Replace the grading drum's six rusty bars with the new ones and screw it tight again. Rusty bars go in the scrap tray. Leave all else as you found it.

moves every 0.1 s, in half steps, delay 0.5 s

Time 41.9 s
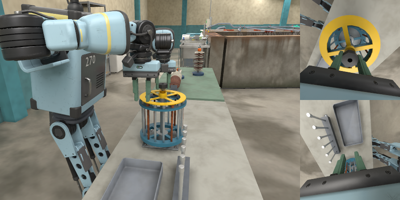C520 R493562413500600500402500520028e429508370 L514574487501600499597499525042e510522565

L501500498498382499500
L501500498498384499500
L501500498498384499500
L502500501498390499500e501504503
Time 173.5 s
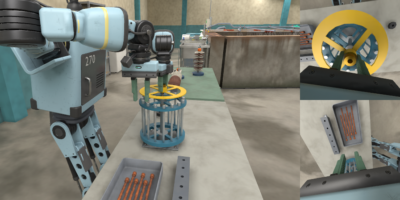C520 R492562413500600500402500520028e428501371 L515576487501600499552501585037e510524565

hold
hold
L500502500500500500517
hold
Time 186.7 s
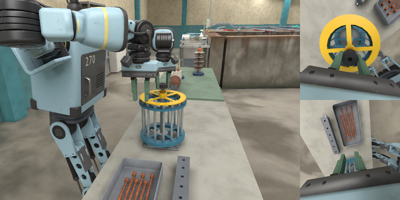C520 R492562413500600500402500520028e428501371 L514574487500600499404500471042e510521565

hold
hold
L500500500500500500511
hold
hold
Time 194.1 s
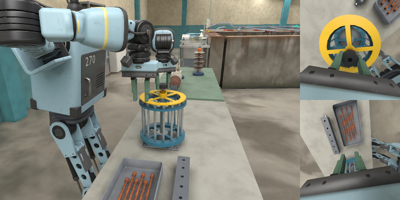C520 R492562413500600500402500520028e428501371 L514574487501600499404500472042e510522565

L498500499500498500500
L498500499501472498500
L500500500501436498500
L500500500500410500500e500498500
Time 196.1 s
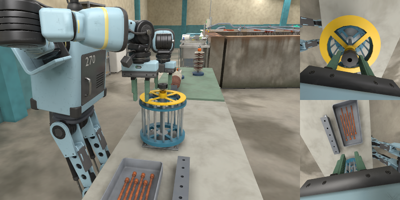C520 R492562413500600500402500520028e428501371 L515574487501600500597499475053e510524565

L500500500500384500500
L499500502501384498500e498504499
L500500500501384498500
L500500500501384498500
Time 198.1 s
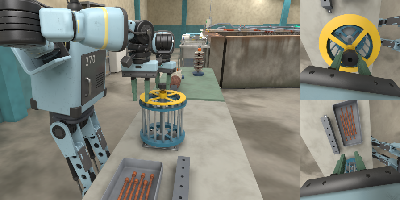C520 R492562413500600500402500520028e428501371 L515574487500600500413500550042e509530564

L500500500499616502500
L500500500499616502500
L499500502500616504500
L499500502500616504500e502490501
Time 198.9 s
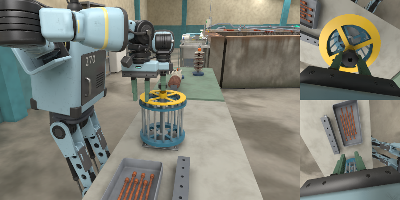C520 R492562413500600500402500520028e428501371 L515574487502600500513500599042e510528565

L501498503501618503500
L501498503503618504500
L501498503503616504500
L501498503503616504500e501490498
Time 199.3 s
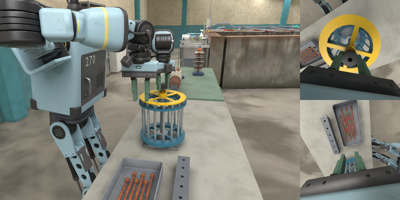C520 R492562413500600500402500520028e428501371 L515574487501600499585499553042e510526565

L501498503503616504500
L501498503503616504500
L503498504503616504500e501490498
L503498504503616504500
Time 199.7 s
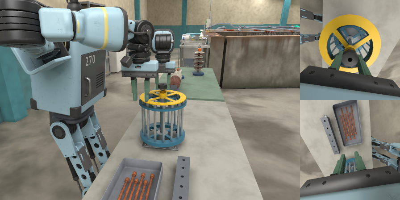C520 R492562413500600500402500520028e428501371 L514575487501600499594498467042e510525565

L504498502504616502500
L504498502504616502500
L502498501502616501500e500490496
L502498501502614501500
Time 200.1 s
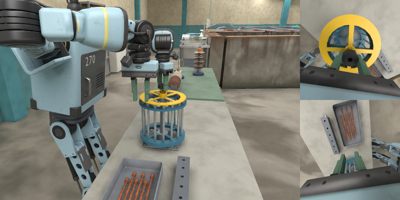C520 R492562413500600500402500520028e428501371 L514575487501600499534498406042e510524565

L502498501502604501500
L503498499502590501500
L503498499502556501500
L503498499502522501500
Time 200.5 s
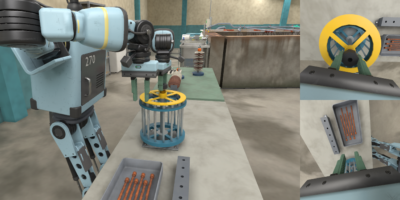C520 R492562413500600500402500520028e428501371 L514575487501600499449499414042e510523565

hold
hold
L500500500500500500500
hold
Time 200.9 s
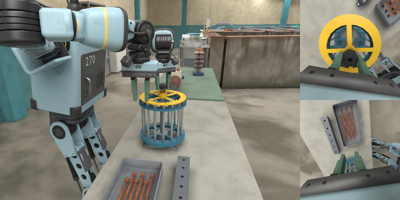C520 R492562413500600500402500520028e428501371 L514575487501600499405500469042e510522565

hold
hold
L500500500500500500511
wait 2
L500500500502476501500
L500498500502442501500
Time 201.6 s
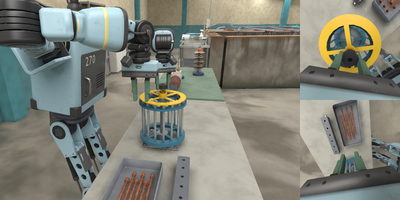C520 R492562413500600500402500520028e428501371 L514575487501600499403500475042e510522566

L501498498503414499500
L500500500501396498500
L500500500501386498500e500500500
L500500500501384498500
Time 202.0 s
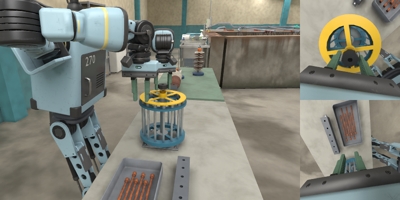C520 R492562413500600500402500520028e428501371 L514575487501600499403500475053e510522566

L500500500501384498500
L500500500500384500500
L500500500501384498500
L500500500501384498500e500502500
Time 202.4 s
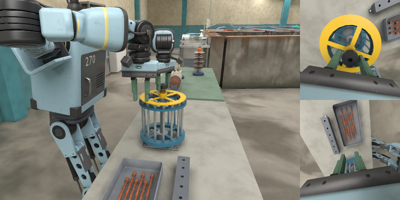C520 R492562413500600500402500520028e428501371 L514575487500600500435500424053e510523565

L500500500501384498500
L500500500500384500500
L500500500500384500500
L500500500501384498500e500502500
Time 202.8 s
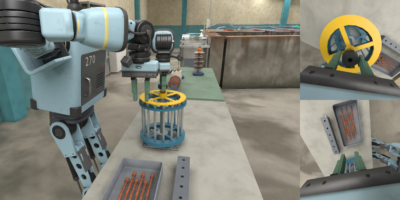C520 R492562413500600500402500520028e428501371 L515575487500600500517500401053e510524565

L500500500501384498500
L500500500501382498500
L500500500500384500500
L500500500500384500500
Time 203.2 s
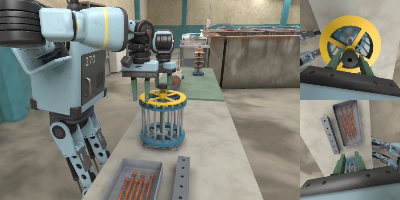C520 R492562413500600500402500520028e428501371 L514575487500600500587500450053e510526565

L500500500501384498500e498504499
L500500500501384498500
L500500500501384498500
L499502502500384500500
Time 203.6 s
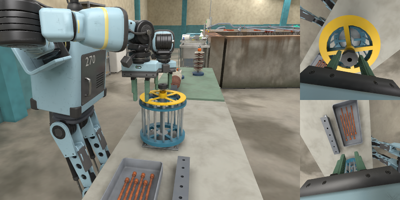C520 R492562413500600500402500520028e428501371 L515574487501600500593499536053e510527565

L500500500500384500500e500508500
L500500500501384498500
L500500500501392498500
L500500500501406498500
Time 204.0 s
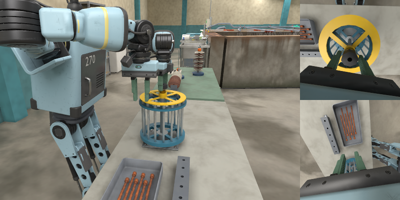C520 R492562413500600500402500520028e428501371 L515574487501600500531500595053e509529564

L500500500500436500500
L500500500500472500500
hold
hold
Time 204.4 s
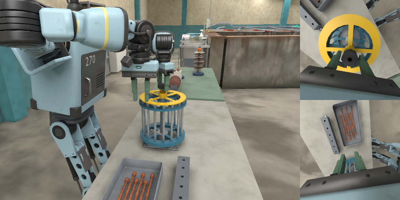C520 R492562413500600500402500520028e428501371 L515575487500600500446500584053e509531564

L500500500500502500477
hold
hold
hold
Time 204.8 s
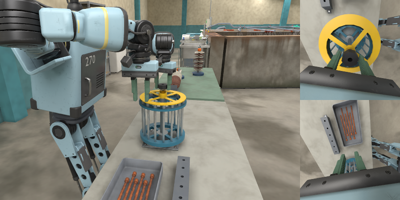C520 R492562413500600500402500520028e428501371 L515574487500600500413500549053e509533564

L500500500500508500500
L500500500500538500500
L500500500500572500500e503488504
L500500500499596502500
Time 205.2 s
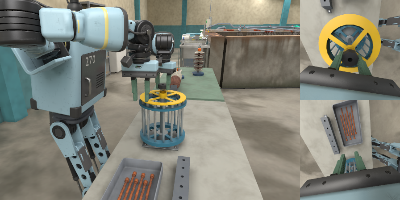C520 R492562413500600500402500520028e428501371 L515575487500600500413500550042e509533564

L500500500499610502500
L500500500499614502500e503486504
L500500500499616502500
L499500502500616504500
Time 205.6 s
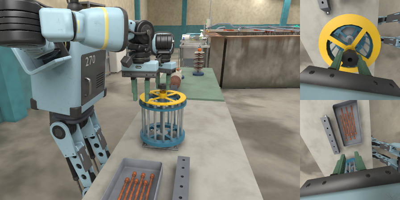C520 R492562413500600500402500520028e428501371 L515575487501600500420501560042e509533564

L499500502500616504500
L499500502501618503500e501488503
L499500502501616503500
L499500502501616503500
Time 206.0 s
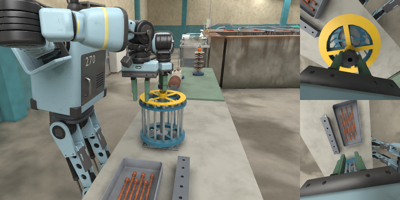C520 R492562413500600500402500520028e428501371 L515575487501600500487501599042e509530564

L499500502501616503500
L501500503501616503500e502488501
L501500503501618503500
L501500503503616504500
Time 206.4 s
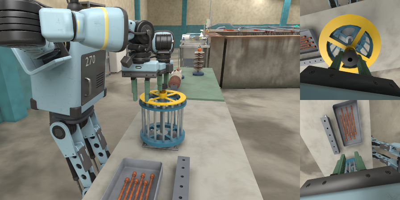C520 R492562413500600500402500520028e428501371 L515575487501600499568500573042e510528565

L501500503503616504500
L501500503503616504500e501490498
L501498503503616504500
L503498504503616504500
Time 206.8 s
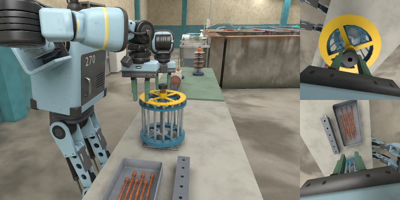C520 R492562413500600500402500520028e428501371 L514575487501600499600498493042e510526565

L504498502503616504500
L504498502503616504500e500488496
L504498502504616502500
L502498501502616501500
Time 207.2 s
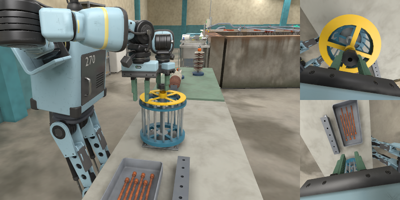C520 R492562413500600500402500520028e428501371 L514575487501600499558498419042e510525565

L502498501502612501500
L502498501502602501500e500490496
L503498499502582501500
L503498499502544501500
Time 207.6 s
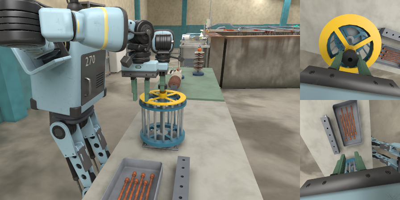C520 R491562413500600500402500520028e428501371 L514575487501600499474499404042e510524565

L503498499502514501500
hold
hold
L500500500500500500500
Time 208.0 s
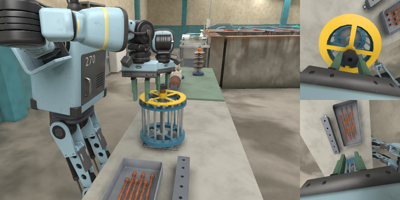C520 R492562413500600500402500520028e428501371 L514575487501600499411500455042e510523565

hold
hold
hold
L500500500500500500511
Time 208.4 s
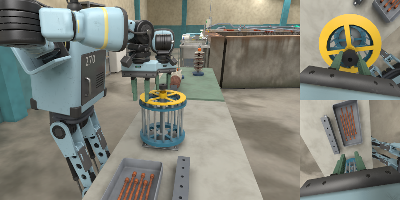C520 R492562413500600500402500520028e428501371 L514575487501600499403501474042e510522565

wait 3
L500500500500494500500
L500500500502466501500
L501498498502434501500
L501498498501412498500
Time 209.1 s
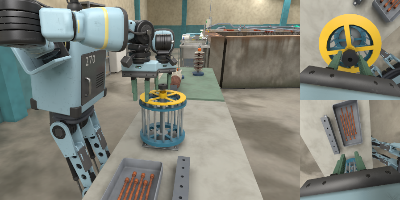C520 R492562413500600500402500520028e428501371 L514575487501600499403501474053e510522565

L500500500501400498500
L499500502500394500500e500500500
L500500500500390500500
L500500500501392498500
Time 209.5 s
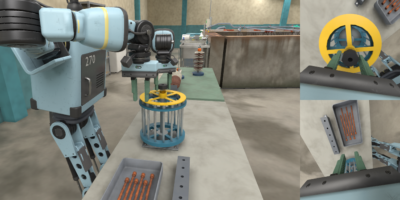C520 R492562413500600500402500520028e428501371 L514575487501600500407500464053e510522565

L500502500501392498500
L500500500501392498500
L500500500500392500500e501502498
L500500500500392500500
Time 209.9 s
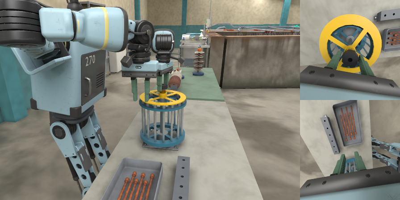C520 R492562413500600500402500520028e428501371 L514575487500600500455500411053e510523565

L500500500503392499500
L500500500503392499500
L500500500501392498500
L500500500501392498500e499504502
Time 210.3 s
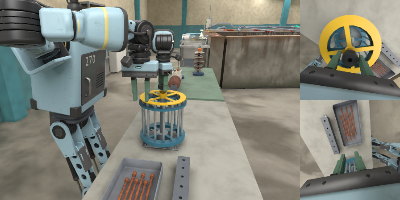C520 R492562413500600500402500520028e428501371 L515575487501600500535500406053e510525565

L500500500500390500500
L500500500500390500500
L499502502501392498500
L500500500501402498500
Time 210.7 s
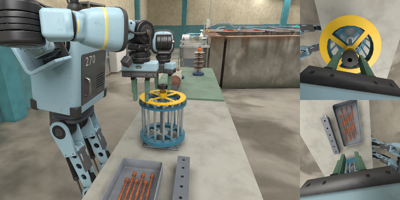C520 R492562413500600500402500520028e428501371 L515575487500600500593500462053e510526564

L500500500501416498500e500500500
L500500500500448500500
L500498500500482500500
L500500500
